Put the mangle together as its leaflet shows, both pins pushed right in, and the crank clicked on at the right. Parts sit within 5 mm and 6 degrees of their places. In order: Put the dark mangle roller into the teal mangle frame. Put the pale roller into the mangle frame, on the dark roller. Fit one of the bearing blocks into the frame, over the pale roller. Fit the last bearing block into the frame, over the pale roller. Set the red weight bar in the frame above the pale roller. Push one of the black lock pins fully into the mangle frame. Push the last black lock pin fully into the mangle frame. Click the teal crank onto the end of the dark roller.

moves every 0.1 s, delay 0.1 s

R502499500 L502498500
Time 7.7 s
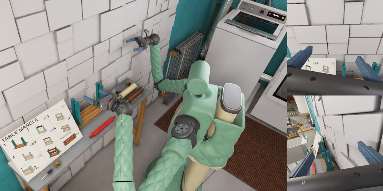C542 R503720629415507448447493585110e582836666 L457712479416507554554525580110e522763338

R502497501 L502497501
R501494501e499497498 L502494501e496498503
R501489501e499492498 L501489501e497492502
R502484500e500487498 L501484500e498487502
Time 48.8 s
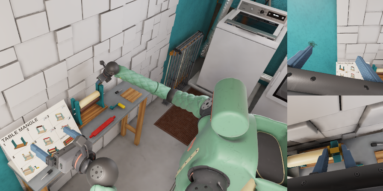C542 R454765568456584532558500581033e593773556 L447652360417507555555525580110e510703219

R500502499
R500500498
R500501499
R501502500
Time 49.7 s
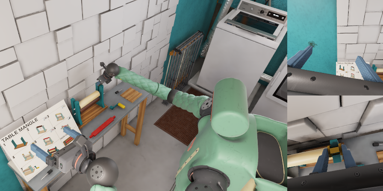C542 R454768568455584531558501582033e594774555 L447652360417507555555525580110e510703218

hold
R501509500
R501519500
R501524500
R502523501
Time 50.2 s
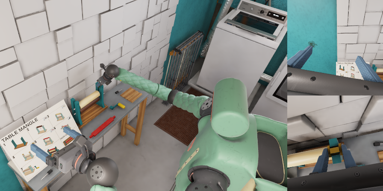C542 R454772568455584531558501582033e595775555 L447652360417507555555525580110e510703218

R502517500
R502510500
R501504500
hold
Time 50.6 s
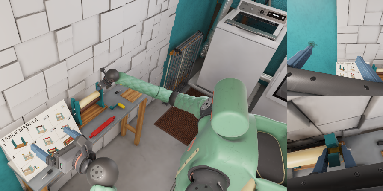C542 R454780568455584531558501582033e598777554 L447652360417507555555525580110e510703218

hold
hold
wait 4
R501498500500500500520 L498509506499500498460
R502497500 L495522514498500496460
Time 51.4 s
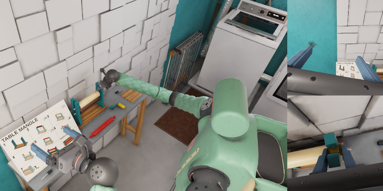C542 R454780568455584531558501582033e598777554 L447652360417507555555525580110e510703219

R506490497e496501498 L490536523497500494460
R510482493 L487544529497499493460
R514475491 L486549532496499492469
R517473491 L487551531496500491500
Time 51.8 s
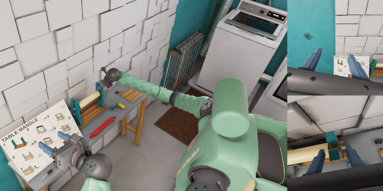C542 R457775566455584531558501582053e598777554 L441669371418517554557523579056e500710226

R520476493501499501500 L488552530496500491500
R523479496502498502500 L489552529496499491500
R530483502502497503500 L489553529496499491500
R538485508503495505500e541493509 L488554529496499491500
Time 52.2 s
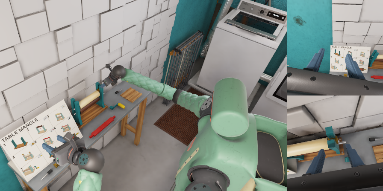C542 R465766564453582532556500583053e604774557 L435691384421531552559520578053e489721238

R542490517504494506500e553492508 L488553528496500491500
R541496525504494507500 L489552527496500491500
R537501530503494506500 L488554526496499491500
R530506531503495505500 L488556526496499491500
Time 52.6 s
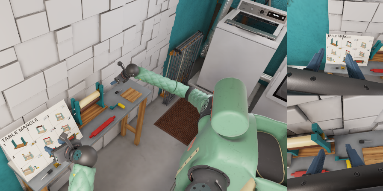C542 R482763572443576532549500587053e627769561 L429714396425544549561516578053e482732249

R522507528503496504500 L488557525496500491500e490529531
R517507522502497504500 L488557524496500491500e492529530
R511504514 L489557522496499491500e493527529
R507502509501499501500 L490557522496499491500
